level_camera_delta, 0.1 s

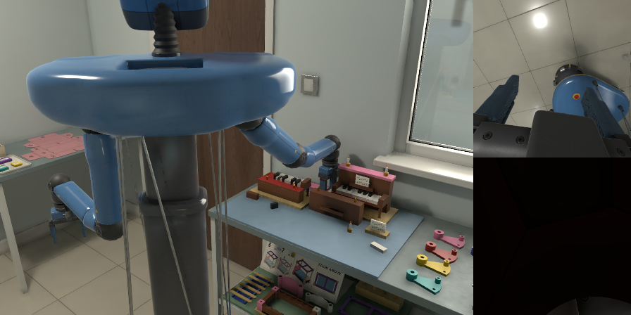R 399 809 1645, 0 100 0, -70 0 -71, 64. L -652 843 1343, 0 100 0, 92 0 39, 94. Base. Camera 1563, 0 37 93, 100 1 0

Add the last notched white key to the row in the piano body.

R500500500500500500484 B500500500
